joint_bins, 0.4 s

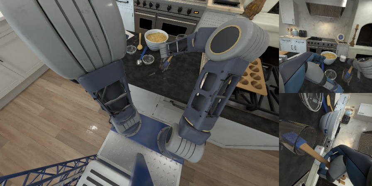R joints 1 36 37 106 -114 50 58, 786 17 143, 47 -64 -61, 80 60 0, 6, tips 15 26 90, 15 50 92, 6 38 53, -9 36 47. L joints 56 -3 0 130 78 69 -58, 535 279 308, 39 -75 -54, -91 -40 -10, 81, tips 13 10 103, 18 -89 104, 3 -89 105, -11 -90 102. Torso joints 532. Camera 122 26 620, 44 19 -88, 39 -92 0

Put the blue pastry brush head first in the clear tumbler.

128 129 128 128 127 128 129 0 128 127 129 128 129 129 128 128 128 128 128 128 128 128 128 128 128 128 128 255 128 128 128 128 128 128 128 128 128 128 128 128 128
